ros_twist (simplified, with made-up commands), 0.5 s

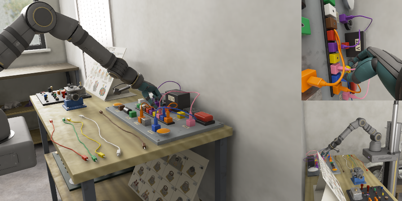R 650 36 72, 26 -48 -84, 91 41 4, 12, tips 13 22 104, 13 57 106, 5 36 62. Base. Camera 135 -881 378, 45 85 -26, 88 -48 -6

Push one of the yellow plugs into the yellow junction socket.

twist: {linear: {x: -0.023, y: 0.011, z: 0.069}, angular: {x: 0.00, y: 0.00, z: 0.00}}
gripper: {position: 0.012}
thumb: {thumb_x: 0.000, thumb_y: 0.000, thumb_z: 0.000}
index: {index_x: 0.000, index_y: 0.000, index_z: 0.000}
middle: {middle_x: 0.000, middle_y: 0.000, middle_z: 0.000}
cmd_vel: {linear: {x: 0.000, y: 0.000}, angular: {z: 0.000}}
